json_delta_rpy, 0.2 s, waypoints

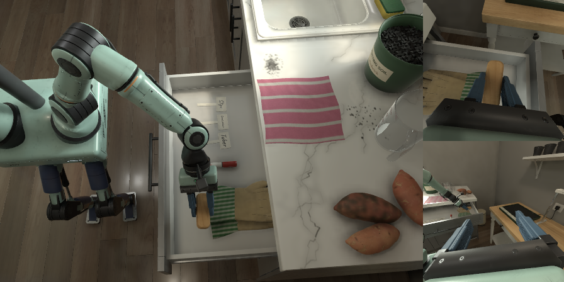R 242 -100 1185, 46 88 -15, 88 -41 25, 94. L 255 531 892, 65 3 -76, -2 -100 -6, 36. Camera 464 565 1751, -43 0 -90, 6 100 -3

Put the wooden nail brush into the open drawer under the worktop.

{"right": {"position": {"x": 0.0, "y": 0.1, "z": 0.0}}, "left": {"position": {"x": 6.1, "y": -33.4, "z": -83.1}, "rotation": {"roll": 1.8, "pitch": 1.0, "yaw": -0.5}, "grip": 0.33}}
